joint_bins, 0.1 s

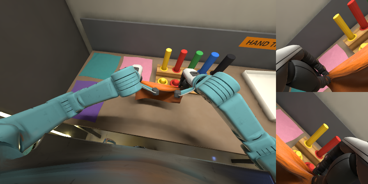R joints 31 30 -40 136 9 -98 48, 435 -145 1013, 18 1 -98, 98 5 18, 2, tips 13 31 124, 21 44 124, 4 53 124. L joints 43 17 -59 128 0 -111 63, 426 60 1013, 17 1 -98, -98 -5 -17, 0, tips 19 -46 122, 21 -59 126, 5 -46 123. Torso joints 370. Base. Head 9 57. Camera 117 12 1413, 53 8 -84, 15 -99 0

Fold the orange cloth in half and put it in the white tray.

128 129 128 129 128 128 128 0 128 128 128 128 128 128 128 128 128 128 127 128 128 128 127 128 0 128 128 128 128 128 128 128 128 128 128 128 119 128 128 128
